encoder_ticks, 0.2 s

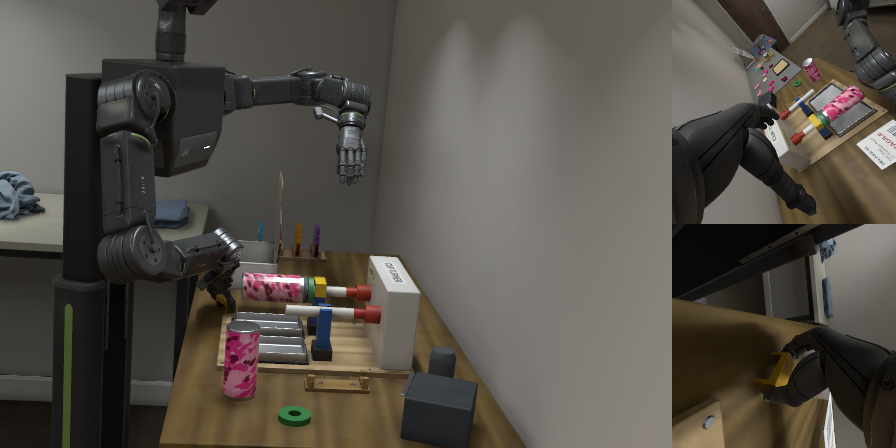R joints 19 33 -80 116 53 -49 -86, 195 51 22, 30 41 -86, -81 59 0, 45, tips 14 11 105, 19 69 105, 4 68 105, -8 34 50, -18 34 45. L joints 100 63 -96 123 105 -54 -13, 422 141 330, -4 -1 -100, -34 94 1, 81, tips 12 21 98, 18 -99 98, 3 -100 100, -11 -100 96, -23 -96 80. Torso joints 841. Base. Camera 844 -1643 624, -23 95 -22, 96 25 9
2262,2421,1134,3371,2649,1496,1069,45,14,11,105,19,69,105,4,68,105,-8,34,50,-18,34,45,3186,2770,952,3446,3246,1428,1895,81,12,21,98,18,-99,98,3,-100,100,-11,-100,96,-23,-96,80,841,0,0,2048

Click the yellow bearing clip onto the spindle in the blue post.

2263,2421,1134,3374,2649,1493,1072,31,17,57,86,17,44,99,4,43,96,-8,34,48,-18,34,44,3187,2770,952,3446,3246,1428,1895,81,12,21,98,18,-99,98,3,-100,100,-11,-100,96,-24,-97,79,840,0,0,2048
